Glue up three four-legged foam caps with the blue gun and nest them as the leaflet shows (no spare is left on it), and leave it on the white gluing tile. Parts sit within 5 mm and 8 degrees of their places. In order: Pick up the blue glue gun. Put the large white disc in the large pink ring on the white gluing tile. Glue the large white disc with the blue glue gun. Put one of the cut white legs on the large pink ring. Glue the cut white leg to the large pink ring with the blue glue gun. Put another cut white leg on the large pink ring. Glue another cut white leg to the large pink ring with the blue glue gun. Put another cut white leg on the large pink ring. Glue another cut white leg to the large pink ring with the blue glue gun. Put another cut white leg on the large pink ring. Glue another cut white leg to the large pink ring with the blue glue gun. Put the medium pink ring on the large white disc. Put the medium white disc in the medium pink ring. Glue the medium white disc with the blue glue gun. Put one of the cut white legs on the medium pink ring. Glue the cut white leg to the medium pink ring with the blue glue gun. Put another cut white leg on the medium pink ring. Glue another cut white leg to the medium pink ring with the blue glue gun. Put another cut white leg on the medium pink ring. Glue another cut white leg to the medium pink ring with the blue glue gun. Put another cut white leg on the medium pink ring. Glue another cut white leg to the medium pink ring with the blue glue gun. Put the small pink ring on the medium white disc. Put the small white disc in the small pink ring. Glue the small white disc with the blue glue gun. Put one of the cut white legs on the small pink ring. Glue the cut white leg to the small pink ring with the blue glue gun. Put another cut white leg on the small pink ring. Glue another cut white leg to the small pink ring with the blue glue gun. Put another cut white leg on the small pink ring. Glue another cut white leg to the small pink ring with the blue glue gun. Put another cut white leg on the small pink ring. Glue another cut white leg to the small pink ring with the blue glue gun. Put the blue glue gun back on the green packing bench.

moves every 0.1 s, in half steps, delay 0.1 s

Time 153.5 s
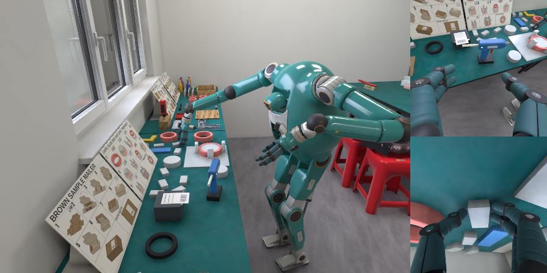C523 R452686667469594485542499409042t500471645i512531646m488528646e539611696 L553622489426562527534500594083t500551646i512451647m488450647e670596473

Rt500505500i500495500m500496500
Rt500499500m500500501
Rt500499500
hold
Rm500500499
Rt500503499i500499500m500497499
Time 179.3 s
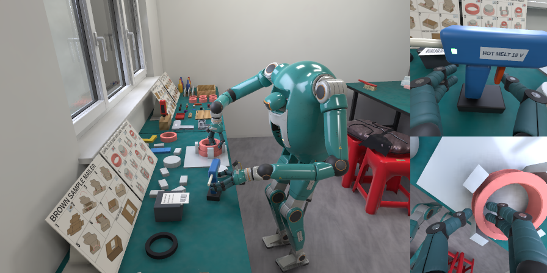C523 R512672621499600502429498570028t500478646i512523646m488521647e538614690 L505668517405526517518500598077t500547645i512453646m488453647e635646504

Rt500497500m500503500
R500496500t500496500i500504500m500504500 L502500500t500501501i500497501m500497500
R500480500t500488500i500511500m500512500 L514496502
R500460500t500481500i500519500m500519500 L528492504t500502501i500498500
R497442508500502500500t500475500i500525500m500525500 L542488500
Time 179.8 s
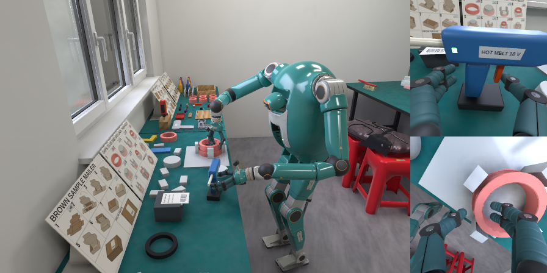C523 R512669622499600502429498570047t500467646i512531646m488531647e538613691 L506667517405526517518500598081t500549646i512451647m488451647e636646504

R489436523500506500500t500473500i500528500m500528500 L557482494498500498500t500502500
R475444549500512500500t500474500i500524500m500525500 L569468482499502496500
R463458569500518500500t500484499i500517499m500517499 L575450471497504491500
R460472575500520500500t500492499 L573434458496506485500
R464480567500518500500e512470542 L572422450495508479500e551418415
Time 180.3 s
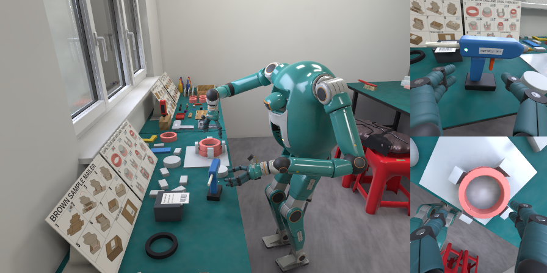C523 R506655633498600502436498577116t500432646i512566647m488566647e538606698 L524658513407531518519501598083t500551646i512451647m488451647e652643501

R472488550500512498500i500501500 L569416446493510477500e543392401
R481492534500508500500 L567412445494512475500e539374405
R491498517 L563412447494512475500
R497500508 L560412448494512475500
L553422453495512479500
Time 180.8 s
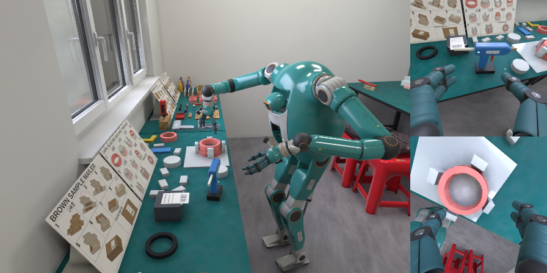C523 R500652643499600502443498582120t500431645i512568646m488568647e540601705 L542636499418552524528501596083t500551646i512451647m488451647e664614479

L545432458496510483500
L533448467498506488500
R500500498 L524464477499504492500
L512480488
hold
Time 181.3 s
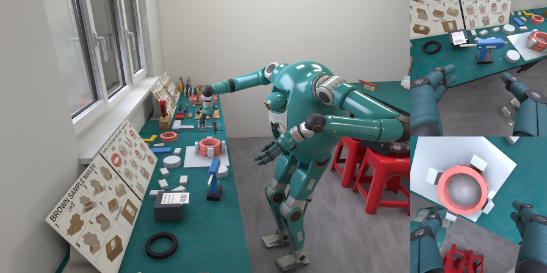C523 R500652643499600502443498582120t500431645i512568646m488568647e540601705 L553622491427562527535500594083t500551646i512451646m488451647e670594473

hold
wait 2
B500500501
B500501508
B501501520
B502501535
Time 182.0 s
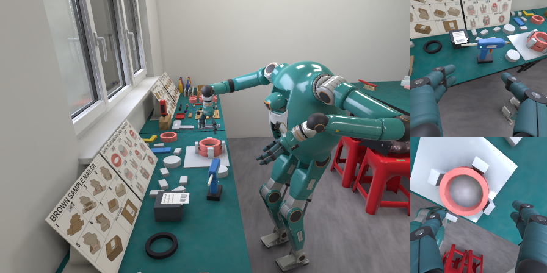C523 R500652642499600502442498582120t500431645i512568646m488568647e539601704 L554621490426562527534500594083t500551646i512451647m488451647e671594473

B502502549
B502503559
B503503567
B503503572
B503503574
